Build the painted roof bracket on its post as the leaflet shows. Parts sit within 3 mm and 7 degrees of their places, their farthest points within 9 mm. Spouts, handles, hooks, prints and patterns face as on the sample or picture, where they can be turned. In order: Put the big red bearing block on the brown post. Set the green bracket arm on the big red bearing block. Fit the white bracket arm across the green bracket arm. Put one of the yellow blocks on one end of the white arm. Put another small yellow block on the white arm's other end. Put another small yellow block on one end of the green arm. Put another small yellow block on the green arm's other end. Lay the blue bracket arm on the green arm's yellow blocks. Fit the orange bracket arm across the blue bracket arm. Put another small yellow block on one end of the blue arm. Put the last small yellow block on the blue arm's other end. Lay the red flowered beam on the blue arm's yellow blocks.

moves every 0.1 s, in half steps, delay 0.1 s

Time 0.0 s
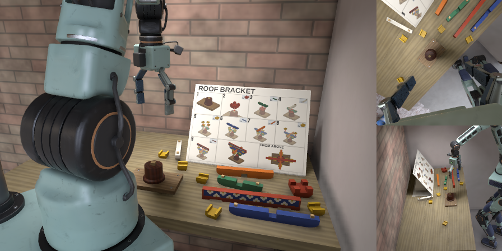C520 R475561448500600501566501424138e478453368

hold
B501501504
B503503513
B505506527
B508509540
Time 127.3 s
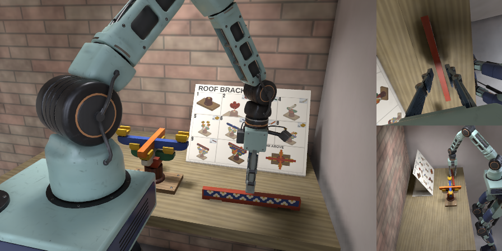C520 R548613432500600500480500402039e499474410

R500506500
R503512500
R506522501
R506532498
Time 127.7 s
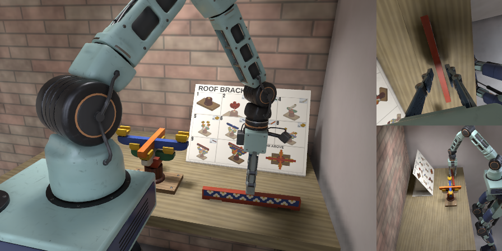C520 R549615432500600500480500402039e500475410

R503536498501502502500
R502534499
R500526500
R500516500
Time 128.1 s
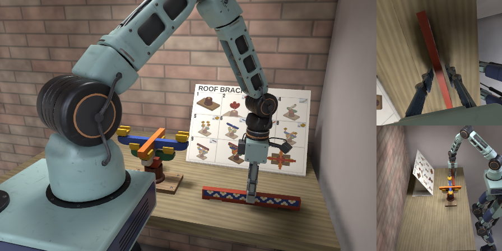C520 R549623431499600500480500402039e504479412

R501506502
hold
hold
R500500500500500500473
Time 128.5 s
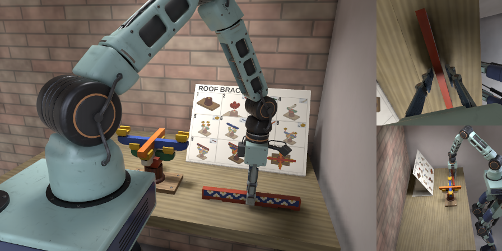C520 R549624432500600500480500402039e505481412

hold
hold
hold
hold
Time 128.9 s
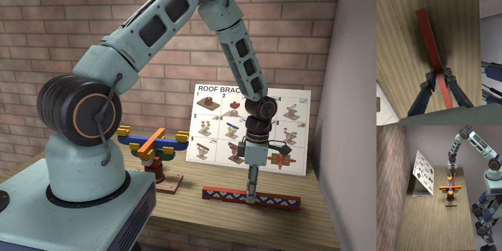C520 R549624432500600500480500402020e505481413

hold
R499498498500500500492
R499490498
R500478500
R501458502
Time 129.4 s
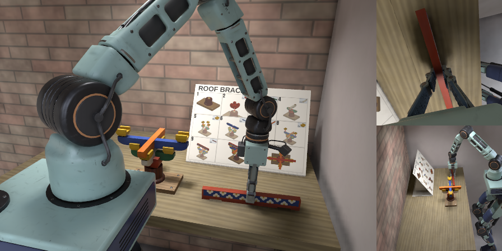C520 R549623431500600500480500402020e505480412

R500440500
R500418500
R499406498
R494402499
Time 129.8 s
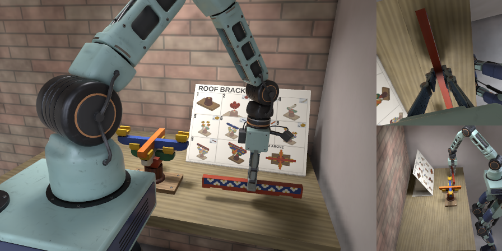C520 R549611432500600501480501402020e499472409

R483406497497502500500
R462414495
R439428494
R419448494
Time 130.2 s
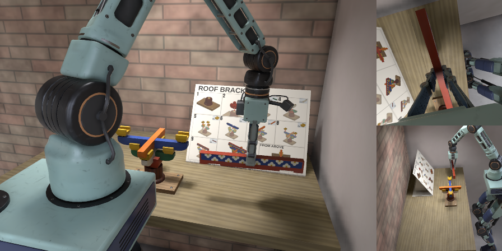C520 R545590431500600500479500402020e487461401

R408466495
R405472502498502501500
R405474512
R406474523
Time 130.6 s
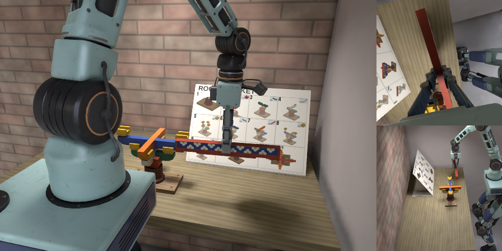C520 R526581430501600500478500402020e473452391

R409474531
R414472537500502500500
R417472545
R417472550
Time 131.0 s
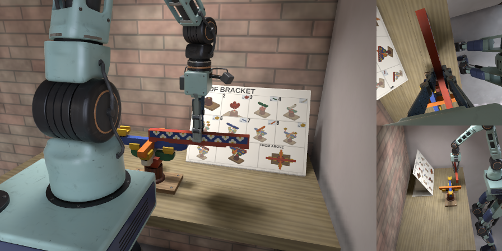C520 R505575437501600500477500403020e463449384

R421472554
R422472556
R425474557501502502500
R428478554
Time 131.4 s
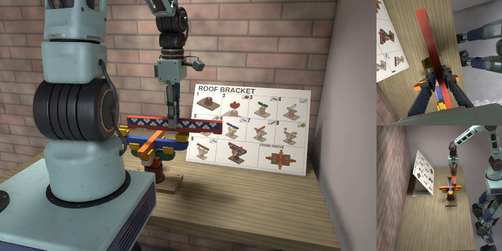C520 R487569448501600500477500403020e459448383

R436484548
R452498537
R466512525
R479524515
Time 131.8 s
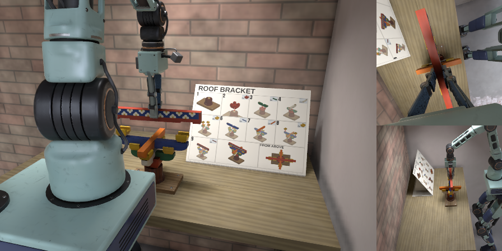C520 R474566459500600500476500403020e456449386

R490528507
R497528502
R498522501
R500512500
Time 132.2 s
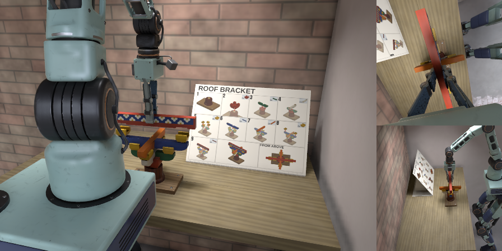C520 R471571461500600500476500403020e456450391

hold
hold
hold
R500502500
R501504502
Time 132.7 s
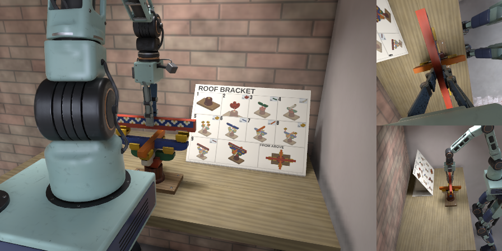C520 R471573461500600501476501403020e456451392

R501510502500500503500
R503516500502500503500
R503520500
R500518500
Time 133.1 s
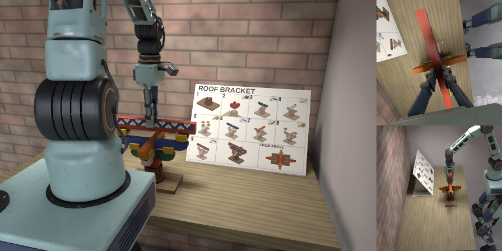C520 R471575461499600501476501403020e456451393

R500518500
R500516500
R500514500
R500514500
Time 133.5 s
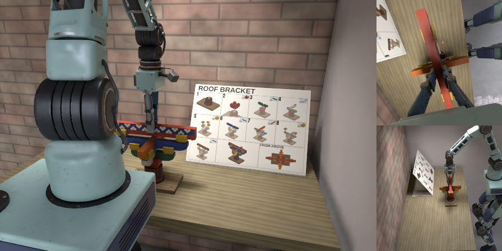C520 R471579461499600501476501403020e456452396

R500514500
R500512500
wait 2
R500506500
R500500500498500501515
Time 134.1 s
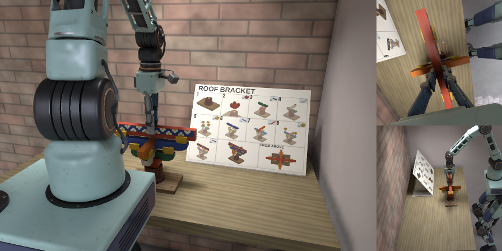C520 R471580461499600501476501403020e456452396

hold
R500500500
hold
R500498500
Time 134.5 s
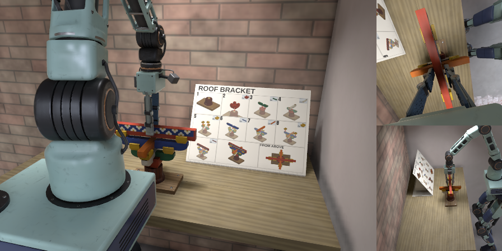C520 R471580461498600501476500403035e457453397

R500492500
R500482500
R500464500
R500450497
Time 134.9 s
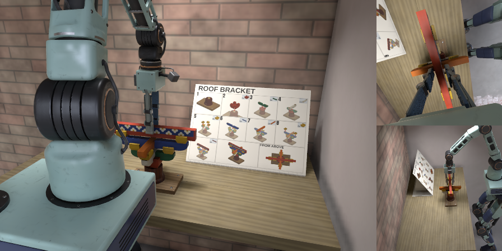C520 R471578461498600501476500403035e457452395

R497440485
R495434469500500500540
R493436453500500500540
R491442443500500500540
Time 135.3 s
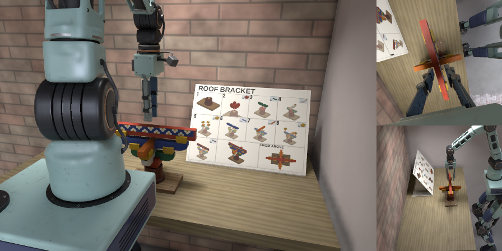C520 R470565458498600501476501403036e456448384

R490452445499500498540
R492462454499500498540
R496476471498500501540
R497486482498500501540
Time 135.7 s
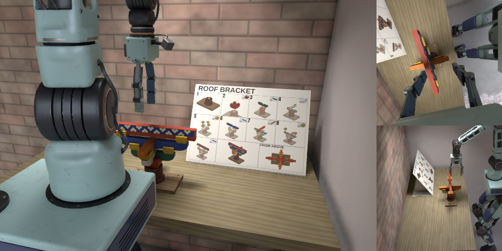C520 R469555447499600502476502403080e456446367

R500494493498500501537
R499498498
hold
hold
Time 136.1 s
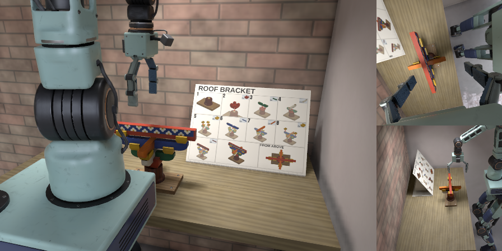C520 R468552444498600502476501403138e456446364

hold
hold
hold
hold
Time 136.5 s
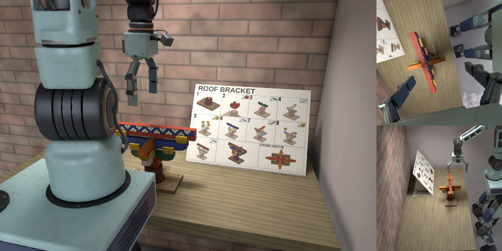C520 R468552444498600501476501403138e456446365

hold
hold
hold
hold
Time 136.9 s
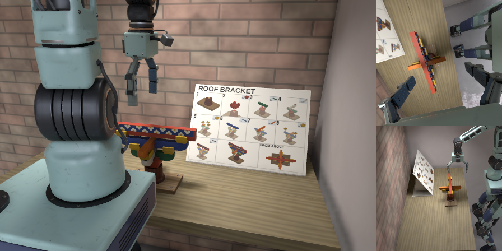C520 R468552444498600501476501403138e456446365

done
